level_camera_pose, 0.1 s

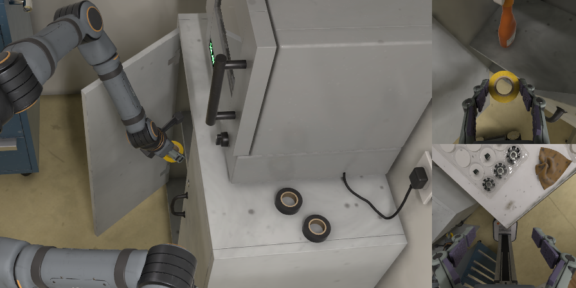R 23 1040 357, 0 100 0, -60 0 -80, 106. L 41 1579 1077, 36 85 38, 69 4 -73, 59. Camera 2231, 9 82 57, 99 -11 0
R506760339500600500440500420106 L510895519536585538569504427059

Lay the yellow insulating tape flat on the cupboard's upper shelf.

R506767339 L510902519536585538569504427050
